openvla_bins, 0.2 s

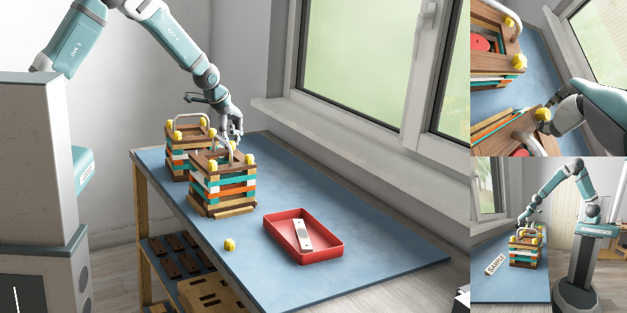R -10 -41 1509, 5 98 17, 64 -16 75, 16, tips 13 24 124, 15 67 125, 7 43 67. Base. Camera 714, 3 -92 -38

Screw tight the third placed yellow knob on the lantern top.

128 128 128 116 104 98 0 129 139 125 129 124 125 128 128 126 128 128 128
